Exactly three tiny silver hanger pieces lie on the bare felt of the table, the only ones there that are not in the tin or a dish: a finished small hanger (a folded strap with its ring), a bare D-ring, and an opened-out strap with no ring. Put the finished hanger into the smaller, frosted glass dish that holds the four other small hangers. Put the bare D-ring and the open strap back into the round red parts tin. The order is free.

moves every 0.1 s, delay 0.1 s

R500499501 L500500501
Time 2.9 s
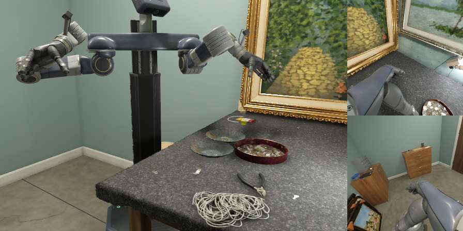C514 R401515447534564431410500456096t515488623i521606624m504606625r487607622l472604602e346520523 L598528539511574434405487470096t515512623i521394624m504394625r487393622l472396602e541492497

Lm500502500
Li498500500m500519499r500511501l500502501
Li496500500m500544485r500542494l502524507
Li495500500m502555462r502563467l506554496
Lm502541456r503551448l507561468
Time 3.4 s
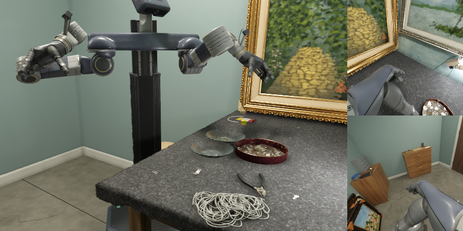C514 R401515447534564431410500456096t515488623i521606624m504606625r487607622l472604602e346520523 L598528539511574434405487470081t515512623i517394624m504439609r488437614l474423609e541492497

Li498500500m502518469l504538454
Ll502511463
Lm500501494l500500484
Lt500499500i500501500m500500495r500499495l501500494
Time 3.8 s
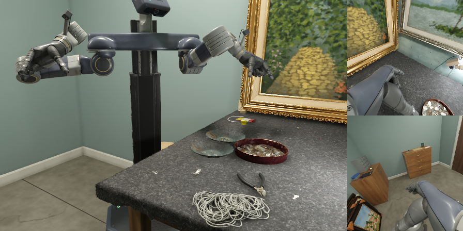C514 R401515447534564431410500456096t515488623i521606624m504606625r487607622l472604602e346520523 L598528539511574434405487470072t515512623i515395624m506456578r490460571l479461562e541492497

L504503503502498500500t500491501i500509501l500500498
L509508506505495499500t500487501i500511501
L515514508508492498500t500486499i500515495r500500499
L520518510510489497500t500488494i500514490
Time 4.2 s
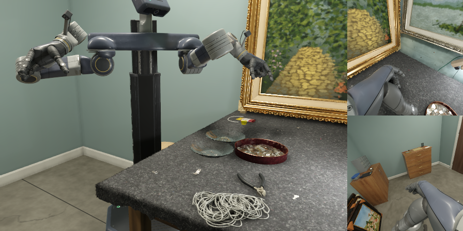C514 R401515447534564431410500456096t515488623i521606624m504606625r487607622l472604602e346520523 L602531542517578440408491463053t515500624i516408624m506456574r490459567l479461560e540498495

L525522512511488497500t500487486i500514483
L528525515511488496500t501489484i501511487
L529527516511488495500t501490488i501505493
L530527516510487495500t500495494i500503498e492538498
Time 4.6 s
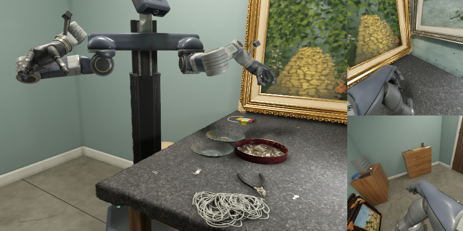C514 R401515447534564431410500456096t515488623i521606624m504606625r487607622l472604602e346520523 L615542548530586458415504447029t516484608i516424608m506456574r490460566l479461560e538515493

L530527515509487494500t500497498i500503500
L530527515509487493500t500498500i500502500r500500499
L530527516509487493500t500496499i500503499m500500497r500500497l501499498
L530527516509487493500t500499500i500501500m501500500r500500499l501500500
